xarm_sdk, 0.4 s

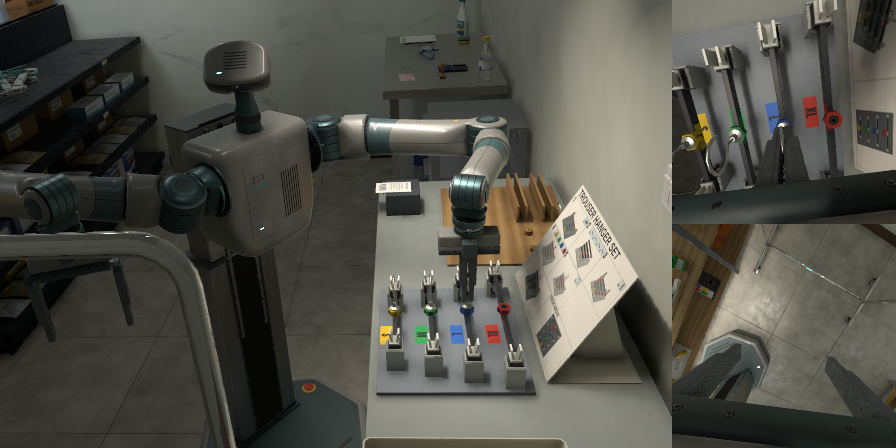R 220 -567 283, 0 0 -100, -54 -84 0, 128. L 599 118 124, 0 0 -100, 80 60 0, 3. Base. Camera 1255 -946 974, -62 63 -47, 74 67 -8
right.set_servo_cartesian([220.3, -566.7, 283.3, 179.8, 0.0, -32.6])
right.set_gripper_position(850)
left.set_servo_cartesian([598.9, 117.7, 124.3, -180.0, -0.1, 127.2])
left.set_gripper_position(21)
base.move(0.0, 0.0, 0.0)

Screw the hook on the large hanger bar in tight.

right.set_servo_cartesian([220.4, -566.5, 283.4, 179.8, 0.0, -32.5])
left.set_servo_cartesian([599.1, 117.9, 123.4, -180.0, -0.1, 127.2])
left.set_gripper_position(148)
base.move(0.0, -0.2, 0.0)
